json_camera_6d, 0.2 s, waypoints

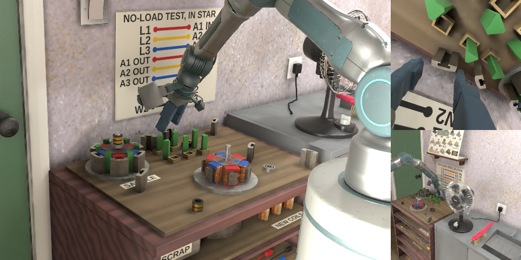R -103 -10 1578, -43 75 50, -49 27 -83, 60. Camera 604, 6 -94 -34
{"arm": {"position": [-0.103, -0.010, 1.578], "rotation": [0.755, 0.606, -0.251, -0.492, 0.270, -0.828], "gripper": 0.060}}

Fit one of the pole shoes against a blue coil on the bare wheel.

{"arm": {"position": [-0.103, 0.006, 1.586], "rotation": [0.755, 0.605, -0.252, -0.492, 0.269, -0.828], "gripper": 0.060}}
